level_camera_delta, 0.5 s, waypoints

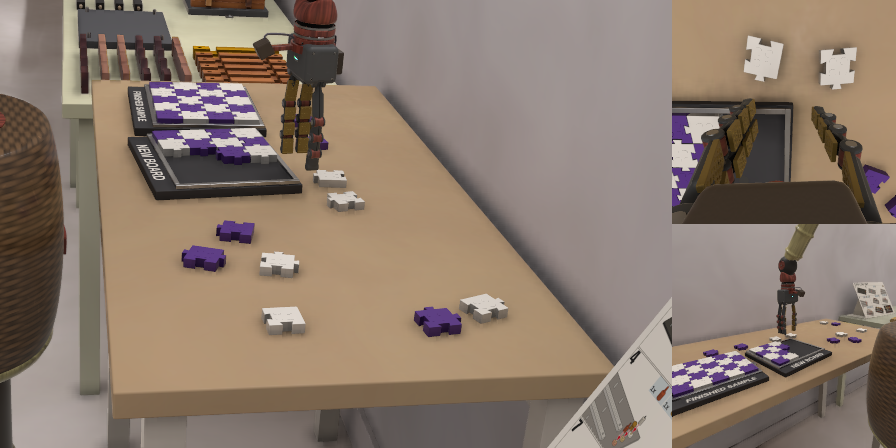R -1 588 1686, -1 100 0, 38 1 -92, 66. Base. Camera 659, 3 39 92, 100 -9 0

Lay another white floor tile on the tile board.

R571530451499497499500 B500500500
